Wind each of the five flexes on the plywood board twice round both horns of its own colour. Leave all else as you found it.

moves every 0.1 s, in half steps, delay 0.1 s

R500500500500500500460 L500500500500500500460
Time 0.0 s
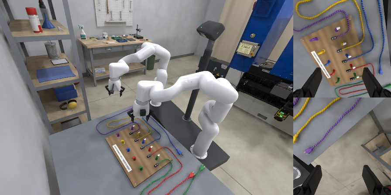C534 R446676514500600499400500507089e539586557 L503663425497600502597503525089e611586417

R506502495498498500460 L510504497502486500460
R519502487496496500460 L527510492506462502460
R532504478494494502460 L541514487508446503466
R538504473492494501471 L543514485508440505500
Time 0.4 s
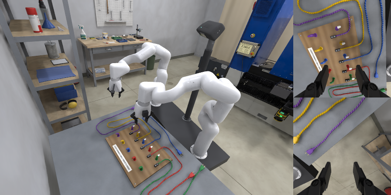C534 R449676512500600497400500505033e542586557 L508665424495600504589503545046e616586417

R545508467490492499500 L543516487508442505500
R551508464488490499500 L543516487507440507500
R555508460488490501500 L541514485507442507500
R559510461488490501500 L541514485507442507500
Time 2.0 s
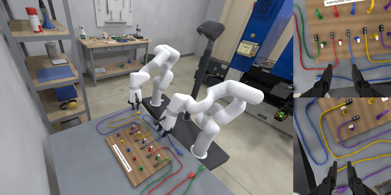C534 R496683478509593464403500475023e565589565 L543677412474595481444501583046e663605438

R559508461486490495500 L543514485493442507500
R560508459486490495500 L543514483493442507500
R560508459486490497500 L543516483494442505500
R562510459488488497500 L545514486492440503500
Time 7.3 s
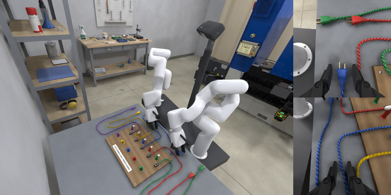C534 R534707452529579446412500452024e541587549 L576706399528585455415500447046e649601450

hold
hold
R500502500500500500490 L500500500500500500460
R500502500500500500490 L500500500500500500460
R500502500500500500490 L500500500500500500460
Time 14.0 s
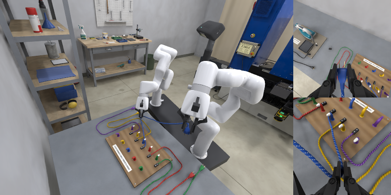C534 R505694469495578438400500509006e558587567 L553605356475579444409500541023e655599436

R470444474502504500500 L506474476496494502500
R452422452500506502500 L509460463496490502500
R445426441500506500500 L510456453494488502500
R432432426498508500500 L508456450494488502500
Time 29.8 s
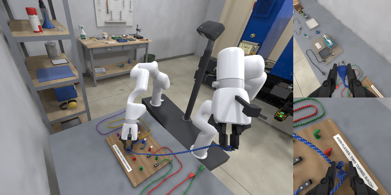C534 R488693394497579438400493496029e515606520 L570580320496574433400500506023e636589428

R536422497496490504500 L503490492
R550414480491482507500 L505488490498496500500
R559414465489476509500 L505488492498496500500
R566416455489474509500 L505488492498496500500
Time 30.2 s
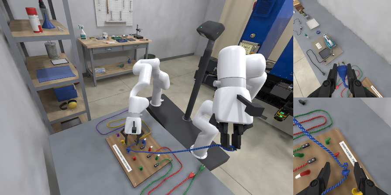C534 R496677392500576435401489487055e519601525 L571578319497573432400500504023e634588427

R562412453487474509500 L505488492500496500500
R566416455487474509500 L507486491500496500500
R568418453485474509500 L505488490498496500500
R568414451483474509500 L502492494
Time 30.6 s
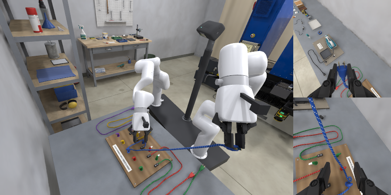C534 R509660382508570429406480471055e520601524 L571575317499573432400500501023e632588426

R566418453485474507500
R564416455486474505500
R564418457486474505500
R557430462488480503500
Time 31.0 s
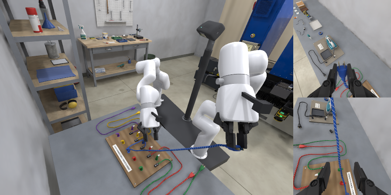C534 R523643373518563424414472457055e520603520 L571575317500573431400500501023e632588426

R545444469492488501500
R524468482
R508488495
hold
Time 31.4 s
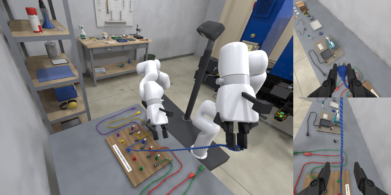C534 R531633368523559423418469452055e521605517 L571575317500573431400500501023e632588426

hold
hold
hold
R510502477500500502500 L505490492
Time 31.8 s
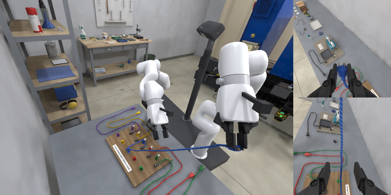C534 R531633368523559423418469452055e521605518 L571575317499573431400500501023e632588426

R520502455 L507480485502500498500
R529506444500500502500 L510474479
R520500451498502502500 L507478483
R513498469
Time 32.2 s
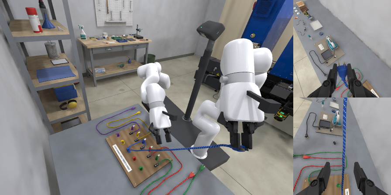C534 R534633359522559423418468452055e524613508 L572571314500573432400500501023e629587422

L504494494
hold
R498500500 L500498500500500500500
L502498500
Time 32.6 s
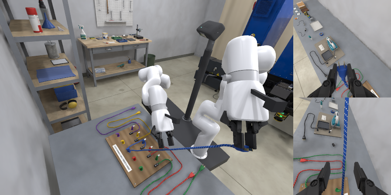C534 R535633357522559422418468452055e525614507 L573570313500573432400500501023e628586422

hold
hold
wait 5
R500502498
R505512482
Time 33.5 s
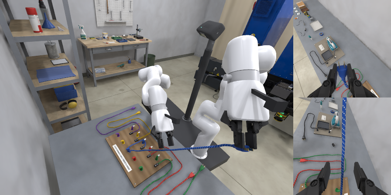C534 R535633357522559422418468452055e525614507 L573570313500573432400500501023e628586422

R509524469500500500460
R508524473502500500460
R501508490500502500460
R498490500498502500460
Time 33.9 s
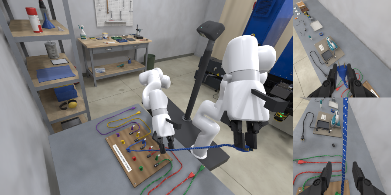C534 R537637352522560423418468452032e527620502 L573570313500573432400500501023e628586422

hold
hold
R504504504502500502500 L500500502
R522506528517506507500 L493506509500502500500
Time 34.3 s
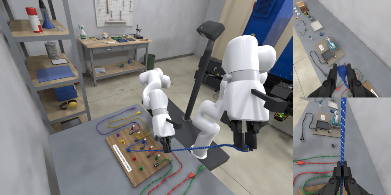C534 R537636352522559422418468453006e527619502 L573570313500574432400500501023e628586422

R544510558533510511500 L484516521500506500500
R563508589534510505500 L473530536500512500500
R568514608524506498500 L462546549500516500500
R570518622515502491500 L448568568502520498500
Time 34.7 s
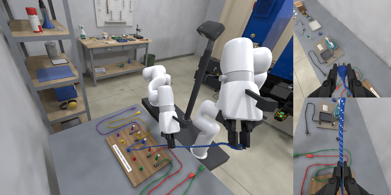C534 R546639365515573433416473452006e532606513 L569574318496574432400500506023e633588426

R576528629511500487500 L447580582502524500500
R569542634509500485500 L450590594504526500500
R558554631509500485500 L456594601504528500500
R544572624511502487500 L460600603508528499500
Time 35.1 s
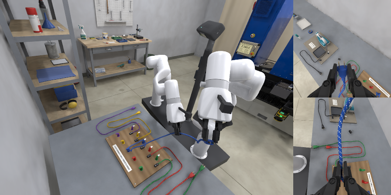C534 R559645392521576438414484452006e537591535 L559590335485574435402500522023e646593434

R535582619513504487500 L468604604512530497500
R527592613513504489500 L470606604512532495500
R518598606511504489500 L472610602512532495500e560536497
R515608593507502491500 L474612598510530495500e559536489
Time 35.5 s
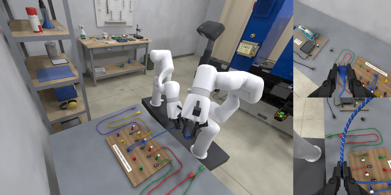C534 R565663416525578443412495453006e545587549 L552612356475579444409501542023e658601437

R514618581505500492500 L478616593510530495500
R515630561502498496500 L483614583508528497500
R514634547500498500500 L490608573506524496500
R489610561500502502500 L482590579504528498500
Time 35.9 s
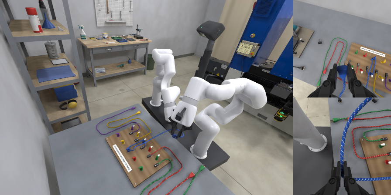C534 R567687430529579445412500453006e543588544 L548635375467583455420501559023e668608435

R459570589500508502500 L467570592502534498500
R428532603502514500500 L452544596500538502500
R407518609504520500500 L440528594498538506500
R386500593502528498500 L429510585495534512500
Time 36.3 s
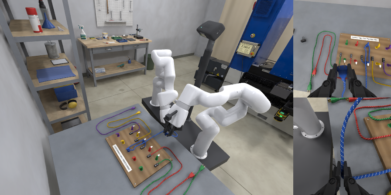C534 R556699448524579443408499460006e550586555 L540649393458583464436501577023e671608428

R375496578500532498500 L420502576493530513500
R357492557500540498500 L413494559491524515500
R352488538500542500500 L411488539491516515500
R351478512502542500500 L413480513495508514500
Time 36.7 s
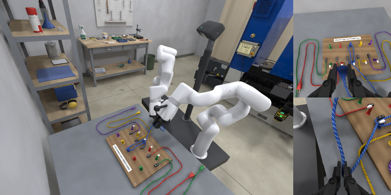C534 R530698462511578439401500483006e559587565 L524649407445577468451501587023e661600427

R354466494502538500500 L416468491497502508500
R380432468500528502500 L433444462500494504500
R414400451500518502500 L456422442500486502500
R444378425 L482402424500480504500
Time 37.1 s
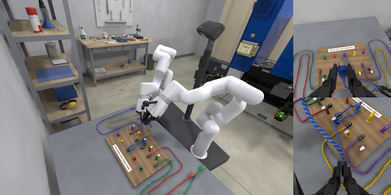C534 R503689460497579438400500506006e557587563 L509641404442574467451501587023e648593427

R455382414 L499396416500478502500
R466394401498498500500 L519392413500478500500
R471404387494496502500 L533394416500476498500e494498498
R466426375494496502500 L532408424498478500500
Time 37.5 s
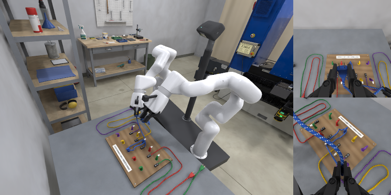C534 R495666441495579438400500508006e551586557 L510620387446574459439500579023e646592428

R460448368494498500500 L524428432498480500500
R444492375498500500500 L504466448500486498500
R427532382500504500500 L487498467500492500500
R420572395502506500500 L469540481
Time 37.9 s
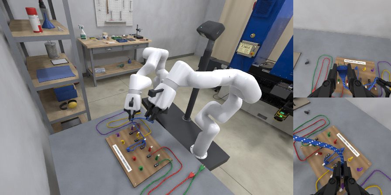C534 R485659416496578438400500507006e525591543 L514608375452574452429500571023e642590427

R425592406502506500500 L463560491498502502500
R440610423 L462582499
R449620440498504502500 L467596505498504502500
R461616459 L475596510
